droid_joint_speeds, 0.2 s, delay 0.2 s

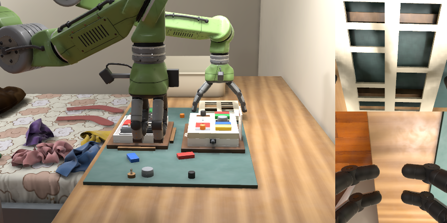R joints 25 -6 57 64 117 152 4, 472 -376 149, 0 0 -100, 4 100 0, 24, tips 18 -20 130, 18 20 130, -18 20 131, -18 -20 131. L joints 8 37 23 21 30 -97 19, 640 274 35, 0 0 -100, -100 4 0, 126, tips 18 81 143, 18 -81 143, -18 -81 142, -18 81 142. Torso joints 770. Base. Camera 544 -1186 430, -5 96 -27, 100 5 -2

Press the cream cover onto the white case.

[0.00, 0.00, 0.00, 0.00, 0.00, 0.00, 0.00, 0.81, 0.000, 0.000, 0.000, 0.000, 0.000, 0.000, 0.000, 0.000, 0.000, 0.000, 0.000, 0.000, 0.00, 0.00, 0.00, 0.00, 0.00, 0.00, 0.00, 0.02, 0.000, -0.039, 0.008, 0.000, 0.046, 0.015, 0.000, 0.050, 0.015, 0.000, -0.050, 0.015, 0.000, 0.000, 0.000, 0.00]
